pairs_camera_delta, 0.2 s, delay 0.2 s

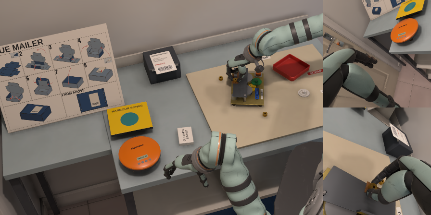R 261 -100 1687, 10 70 71, -91 -22 34, 3, tips 12 29 104, 13 52 105, 6 37 59. L 68 187 1251, 8 70 71, 91 23 -33, 81, tips 13 10 103, 18 -89 104, 3 -89 105. Base. Camera 1222, -8 -70 -71

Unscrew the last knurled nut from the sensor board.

R: position x=+0 y=-2 z=+1 rotation rx=-3.5 ry=-28.6 rz=-28.7 grip=-3 thumb thumb_x=+2 thumb_y=+7 thumb_z=-2 index index_x=+2 index_y=-11 index_z=-3 middle middle_x=+0 middle_y=+0 middle_z=-3 | L: position x=+0 y=+0 z=+0 | base forward=+0 left=+0 turn_left=+0.0
